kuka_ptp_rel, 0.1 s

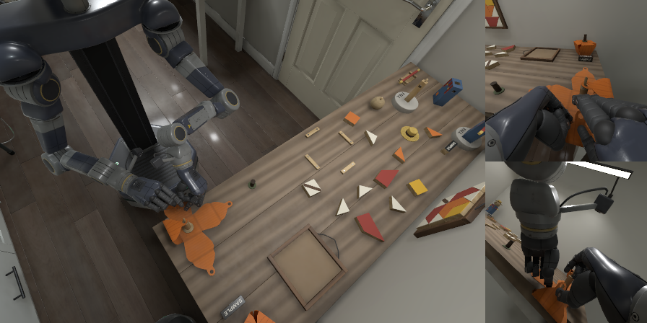R joints 51 21 -70 110 26 -26 -4, 557 -49 55, 70 39 -60, 53 29 80, 22, tips 15 22 124, 15 73 126, 6 44 74, -10 40 66, -21 39 59. L joints 17 57 -68 96 17 -80 100, 573 -25 12, 27 -51 -81, -89 -45 -1, 0, tips 21 -44 80, 18 -45 124, 6 -43 75, -10 -40 66, -22 -38 60. Torso joints 404. Base. Camera 839 -81 802, -33 34 -88, 59 80 8

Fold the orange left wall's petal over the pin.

R: PTP_REL {A1 -0.24, A2 0.38, A3 0.14, A4 -0.54, A5 0.23, A6 0.37, A7 0.05}
R: GRIP(21.3)
L: SET_index({index_x 0.0, index_y -1.2, index_z 0.6})
